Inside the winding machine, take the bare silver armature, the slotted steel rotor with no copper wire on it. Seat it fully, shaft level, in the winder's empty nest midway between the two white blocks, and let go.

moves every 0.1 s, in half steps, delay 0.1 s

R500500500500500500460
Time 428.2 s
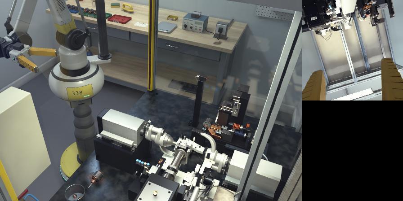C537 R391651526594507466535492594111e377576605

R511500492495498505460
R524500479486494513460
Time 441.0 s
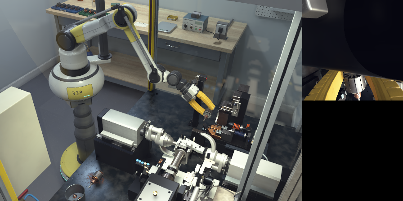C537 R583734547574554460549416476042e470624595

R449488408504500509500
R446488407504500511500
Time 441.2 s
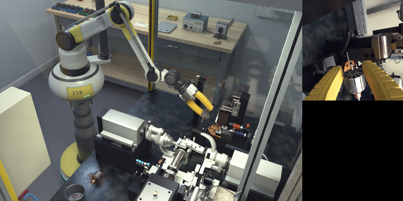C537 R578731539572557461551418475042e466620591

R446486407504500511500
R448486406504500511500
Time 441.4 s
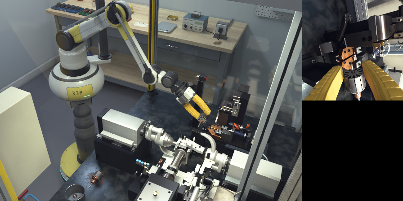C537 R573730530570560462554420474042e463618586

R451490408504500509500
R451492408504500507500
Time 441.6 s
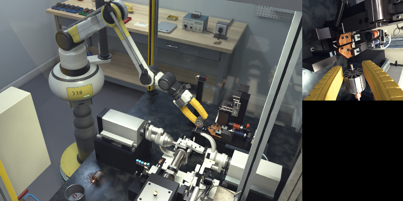C537 R567729520568564463558423472042e459616582

R453494410
R458496413
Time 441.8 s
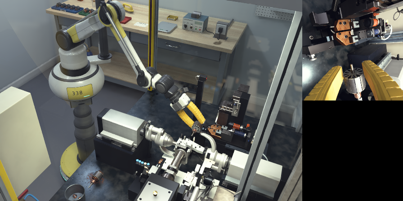C537 R562728511566566465560425471042e456616577

R462498422
R466498433
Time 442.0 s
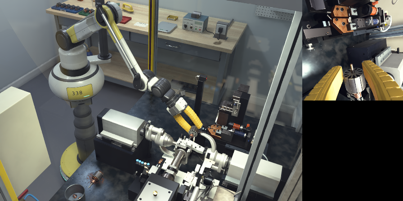C537 R558728502566567465560426471042e453616573

R476498452
R485500466
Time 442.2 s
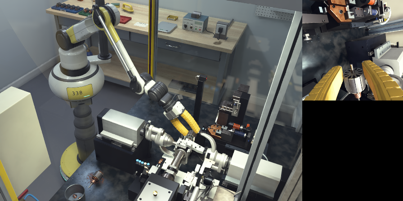C537 R554728495566567465560425471042e451617570

R492500481
hold
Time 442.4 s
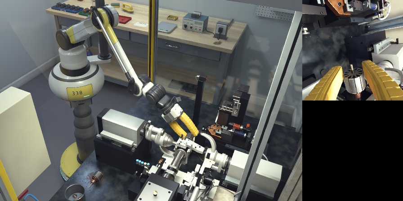C537 R552728491566567465560425471042e450618568

hold
hold
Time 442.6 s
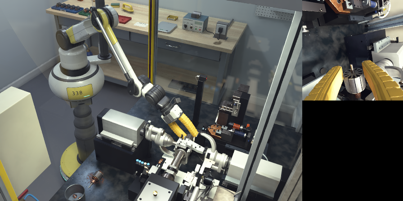C537 R552728490566567465560425471042e450618568

hold
R494498493
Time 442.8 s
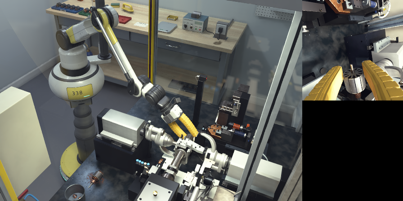C537 R552728490566567464560425471042e450618568

R489498486
R488498482502500500500
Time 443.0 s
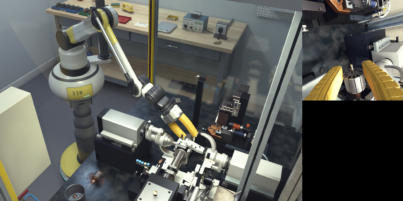C537 R551728489566567464560425471042e450618567

R490498482
R491498484
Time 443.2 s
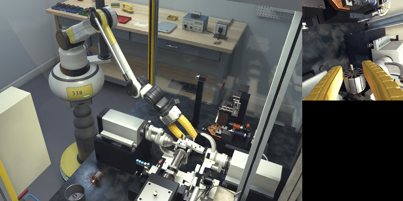C537 R550728487566567465560426470042e449618566

R491498487
R494498493
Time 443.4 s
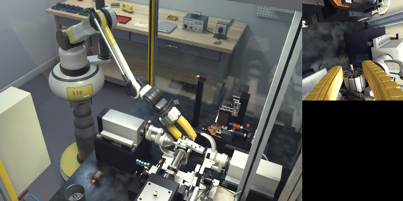C537 R549728485566567465560426470042e448619566

hold
R500500500
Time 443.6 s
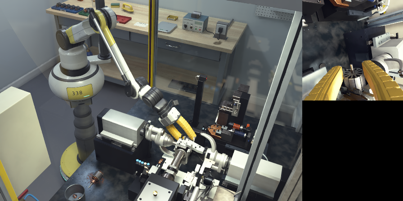C537 R549728485566567465560426470042e448619565

hold
hold
R497500496
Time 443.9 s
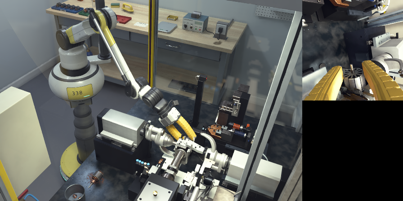C537 R549728485566567465560426470042e448619565

R496500493
R496500491
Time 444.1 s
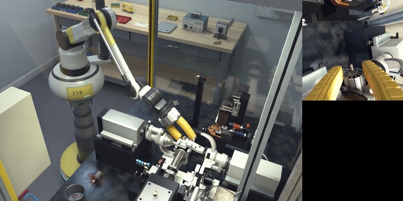C537 R549728484566567465560426470042e448619565

R496500493
R496500493
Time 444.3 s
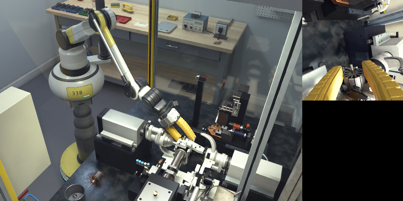C537 R548728483566567465560426470042e448619565

R496500493
hold
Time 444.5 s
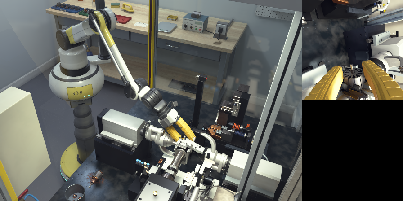C537 R548728483566567465560426470042e448620564

hold
R500502500500498500510
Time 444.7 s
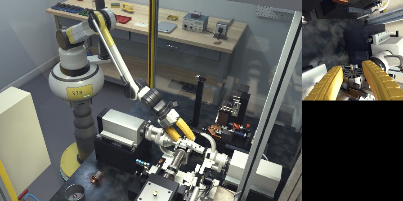C537 R548728482566567465560426470042e448620564

hold
R500500498
